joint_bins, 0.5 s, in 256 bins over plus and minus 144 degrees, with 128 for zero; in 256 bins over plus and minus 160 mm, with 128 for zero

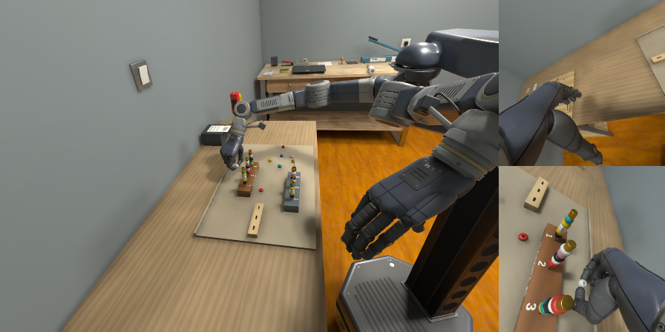R joints 44 79 -88 31 119 -66 -73, 639 -379 852, 0 0 -100, 65 76 0, 5, tips 18 32 107, 18 59 108, 6 44 70, -10 41 62, -21 39 56. L joints -49 97 61 117 -74 -98 -63, 443 229 1088, 0 0 -100, -100 0 0, 96, tips 15 12 123, 21 -106 124, 4 -106 125, -13 -107 122, -28 -104 102. Torso joints 543. Base. Camera 669 457 1402, -9 -83 -55, -98 15 -8

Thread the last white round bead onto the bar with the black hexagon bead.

135 134 129 141 128 123 132 6 128 128 128 128 128 128 128 128 128 128 128 128 128 128 128 128 128 128 128 128 128 128 255 128 128 128 128 128 128 128 128 128 128 128 128 128 128 128 128 128 128 128
